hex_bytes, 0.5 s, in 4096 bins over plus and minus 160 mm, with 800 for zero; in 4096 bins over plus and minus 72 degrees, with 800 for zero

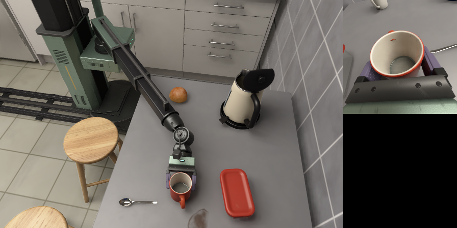R 26 837 333, -8 30 -95, -100 0 8, 79. Camera 896, -1 78 62, 100 1 0

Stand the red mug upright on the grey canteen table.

800800800800800800000
